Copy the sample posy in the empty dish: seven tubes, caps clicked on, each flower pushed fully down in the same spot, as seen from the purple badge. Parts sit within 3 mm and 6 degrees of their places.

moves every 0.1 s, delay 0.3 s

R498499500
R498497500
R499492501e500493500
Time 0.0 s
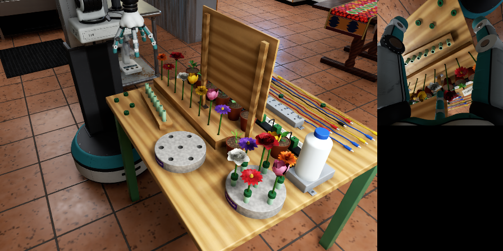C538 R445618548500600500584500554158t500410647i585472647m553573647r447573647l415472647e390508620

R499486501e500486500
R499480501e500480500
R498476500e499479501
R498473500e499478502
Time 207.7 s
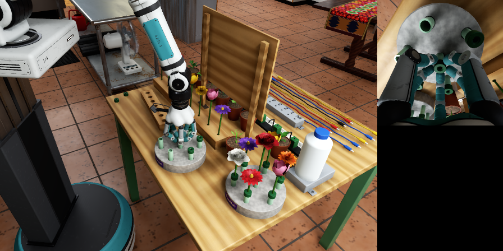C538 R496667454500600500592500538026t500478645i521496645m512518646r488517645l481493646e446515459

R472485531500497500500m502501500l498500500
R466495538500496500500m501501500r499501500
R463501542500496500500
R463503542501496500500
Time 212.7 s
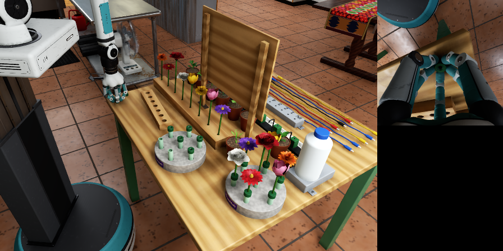C538 R415687550500600500576500565022t500483647i517494647m511516647r488516647l483495647e409523541

Rm491487492
Rl512505493
hold
hold
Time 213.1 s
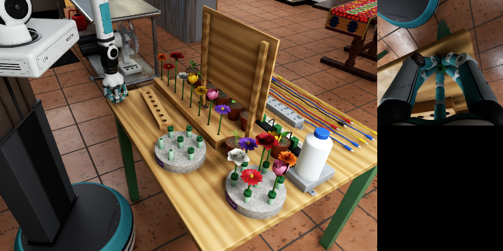C538 R415687550500600500576500565019t500485647i516495646m510515647r489515646l484494646e409523541

R500488498
R503476494
R510468483500499500500i488503494
R517468472
R523472463500498500500
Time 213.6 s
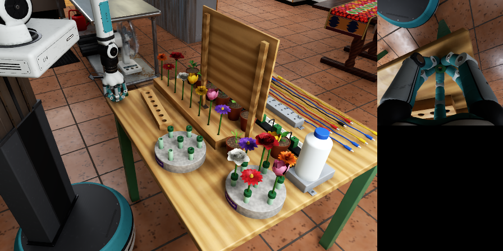C538 R415684550500600500576500565019t500484646i516495646m510515647r489515646l484494646e409521540

R525477459
R527481457500498500500
R528484457500498500500t500511495i489504494l511506494
R528486456500498500500
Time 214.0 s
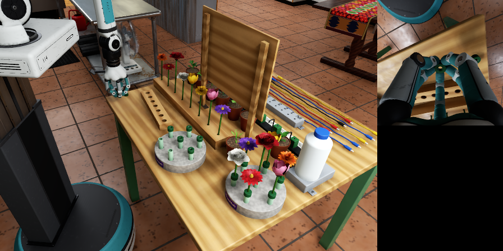C538 R423672537500600500574500567019t500484646i516495646m510515647r489515646l484495646e414509529

R528486456
R529486457500498500500
R530486457
R530485457500498501500t500511494r509489493
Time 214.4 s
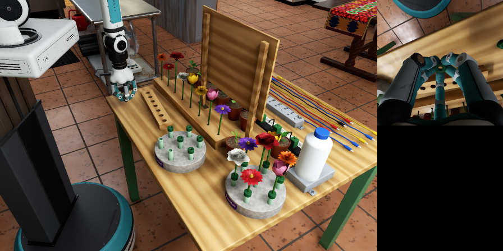C538 R434665519501600500572499569019t500484647i516495646m510515647r489515646l484495646e424502514

R530485456
R530486456500498500500
R528487455
R528488455500498499500
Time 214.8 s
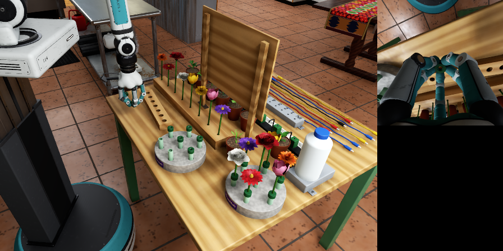C538 R446660500500600500571500571019t500485647i516495646m510515647r489515646l484495646e430497496

R528487456
R528487456499498500500t500512493m490487491l511504494
R528487455499498500500
R527488455499498500500
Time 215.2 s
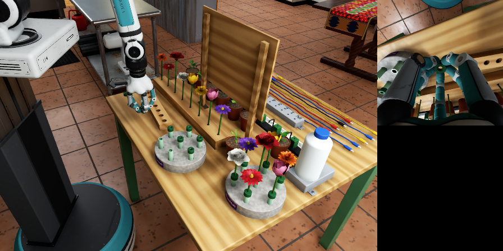C538 R459655481500600501569499573019t500485647i516495646m510515647r489515646l484495646e432494479

R527488455
R528488456499498500500
R528490456
R527493457500498500500
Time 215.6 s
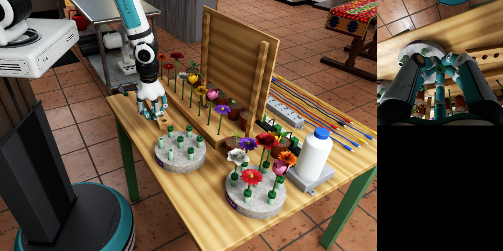C538 R471649462500600501567500575019t500485647i516495646m510515647r489516646l484495646e431493466

R525497459500498499500
R518503469
R510508482i490503495l510505494
R504506492499499500500
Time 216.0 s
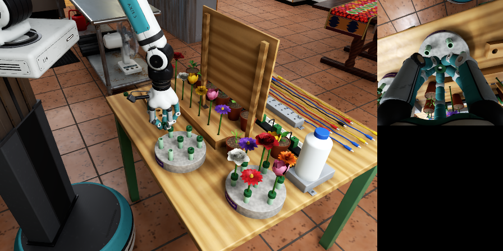C538 R484646442500600501564500577019t500485646i516495646m510515647r489516646l484495646e433496453

hold
hold
hold
R499500500
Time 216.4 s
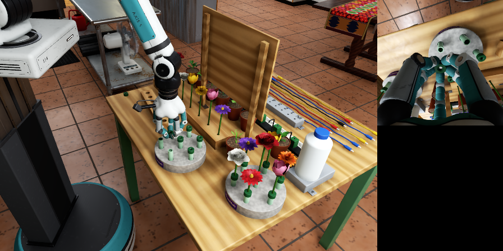C538 R487648437500600500563500577019t500485646i516495646m510515647r489516646l484495646e435499451

R499502500t499514491i487504493m488483488r511485489l513506492
R499510500t499521486i478507486m482476480r517477482l522509485
R499521500t499524483i473508481m480472475r519474477l527511481
R499530500r519473477
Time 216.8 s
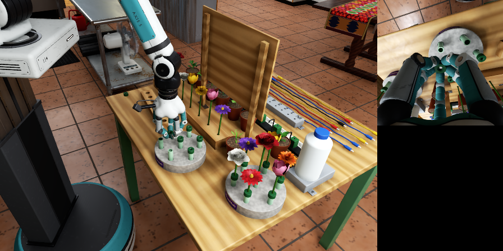C538 R487649437500600500563500577019t500485646i516495646m510515647r489516646l484495646e435500451

R499532500i475508482
R499526500t499523484m480471474
R498518500
R498513500
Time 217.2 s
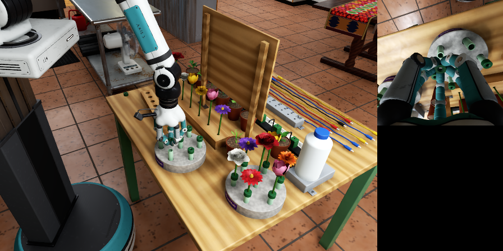C538 R487659437500600500563500577018t500486645i515496646m509515647r489516646l484495646e439505450

R499512500
R499511500
R498510500
R496510500
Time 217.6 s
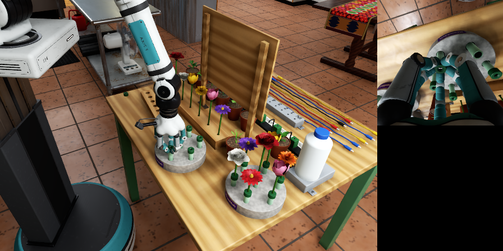C538 R487667437500600500563500577018t500486645i515496646m509515647r489516646l484495646e443513449

R495512500t499523484i476508484m481471475l525512482
R496512500t500521486i472509479m482472477r518474478l528509479
hold
hold
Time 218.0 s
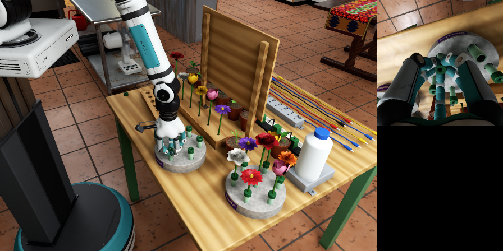C538 R487669437501600500563500577017t500486645i514496645m509515646r489515646l484495646e444515448

R498506500
R500501500t500516490i478507485m486478484r514480485l522508485
R500501500t500506497i492503496m495492496r505493496l508503496
R499501500t500500499i499500500m499500500r501500500l501500500
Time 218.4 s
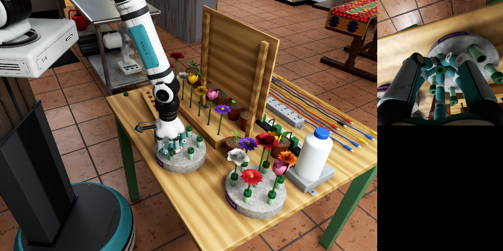C538 R487669437501600500563500577017t500486645i514495645m509515646r489515646l485495645e444515448

Rt500500499i500500499m500501500r500501500l500500499
Rt500500499i500500499l500500499
Rt500499500i500500499m500500499r500500499l500500499
Rt500497500i502499500m501502499r499502499l498499500
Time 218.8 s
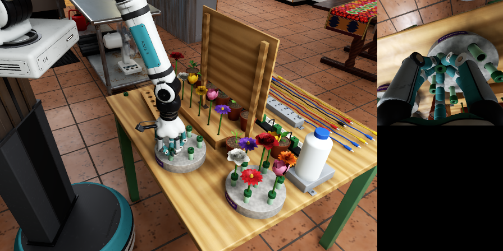C538 R487669437500600500563500577021t500484646i516495646m510516647r488516646l483494646e444514449

Rt500496500i503499500m502503499r498503499l497499500
Ri503499500r498503500l497499500
Rt500498500i503499500m502501500r499501500
R499497499t500497501i504499501m502501501r498501501l497500501
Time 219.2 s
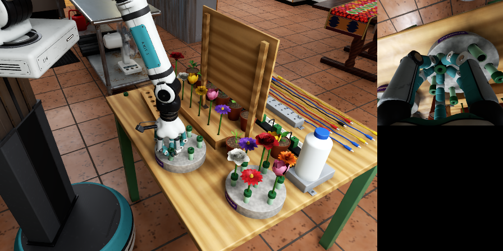C538 R487669437500600500563500577024t500482646i517494646m511518646r488518645l482493645e444515449

R499487499t500493501i507498501m504503501r496504501l494499501
R498477501m504503500r497504501
R494473510r498502501
R489475520t500498500
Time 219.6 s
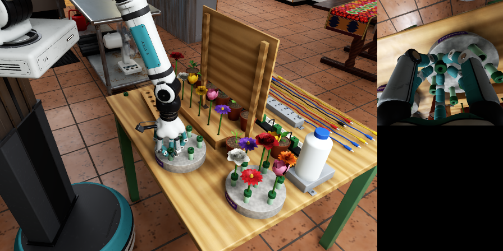C538 R487667437500600500563500577032t500477646i522493646m514520647r485520646l478493646e443513449

R483484533
R478493542l499500500
R475500547
R475502548
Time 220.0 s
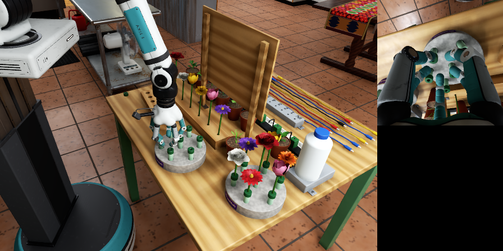C538 R484658443500600500563500577040t500472646i526492647m516522646r483523647l474492646e439506452

R475504547501499500500
R475504547
R475505547
R475506547
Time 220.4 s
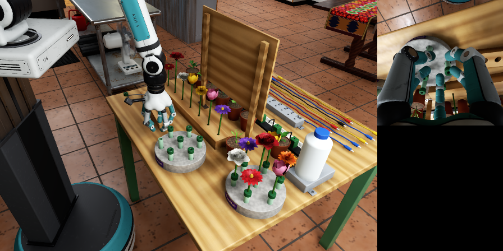C538 R473659466500600500563500578040t500472646i526492647m516522646r483523647l473492646e438500467

R475506547
R475506547
R475506546
R475506546501499500500
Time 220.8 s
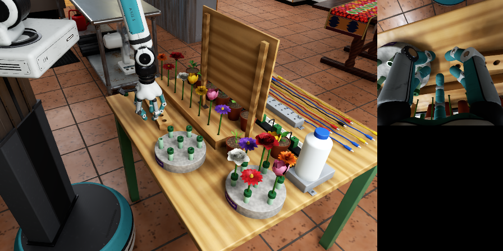C538 R463661486500600500563500578040t500472646i526492647m516522646r483523647l473492646e437500481

R476506547
R476506547
R475507547
R475507547
